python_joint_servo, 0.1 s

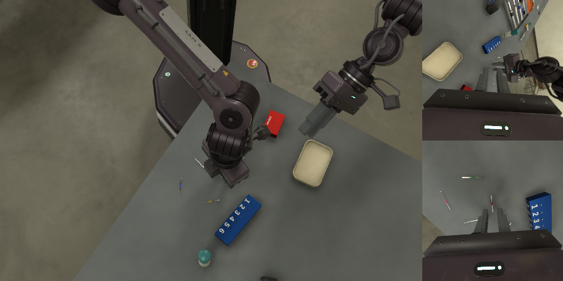R joints 102 5 -132 63 -58 28 -144, 597 -84 26, 0 0 -100, 90 43 0, 18. L joints 105 56 -112 108 -28 7 157, 577 91 174, 42 -64 -64, 0 -71 70, 16. Torso joints 725. Camera 884 -172 933, -38 7 -92, 15 99 2
right.servo_j([1.784, 0.088, -2.296, 1.095, -1.009, 0.495, -2.510])
right.gripper.move(0.018)
left.servo_j([1.824, 0.984, -1.951, 1.887, -0.492, 0.124, 2.736])
left.gripper.move(0.016)
torso.move(0.725)

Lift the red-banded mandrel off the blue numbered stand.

right.servo_j([1.779, 0.088, -2.298, 1.091, -1.005, 0.493, -2.511])
